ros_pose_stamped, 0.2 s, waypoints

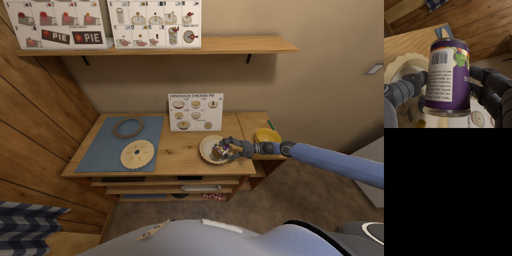R 570 -200 132, 10 97 -21, 42 15 89, 59, tips 0 -41 176, 15 40 178, -15 40 178. Base. Head 0 49. Camera 133 -9 836, 66 0 -75, 0 -100 -1
pose: {position: {x: 0.5703, y: -0.1996, z: 0.1320}, orientation: {x: -0.199, y: -0.750, z: -0.622, w: 0.100}}
gripper: {position: 0.0593}
thumb: {thumb_x: 0.0000, thumb_y: -0.0413, thumb_z: 0.1764}
index: {index_x: 0.0152, index_y: 0.0404, index_z: 0.1777}
middle: {middle_x: -0.0152, middle_y: 0.0405, middle_z: 0.1780}
base: {forward: 0.0000, left: 0.0000, turn_left: 0.000}
head: {pan: 0.000, tilt: 0.848}

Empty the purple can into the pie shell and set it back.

pose: {position: {x: 0.5681, y: -0.1975, z: 0.1334}, orientation: {x: -0.217, y: -0.724, z: -0.641, w: 0.133}}
gripper: {position: 0.0444}
thumb: {thumb_x: 0.0000, thumb_y: -0.0202, thumb_z: 0.1708}
index: {index_x: 0.0152, index_y: 0.0239, index_z: 0.1747}
middle: {middle_x: -0.0152, middle_y: 0.0237, middle_z: 0.1742}
head: {pan: 0.001, tilt: 0.847}
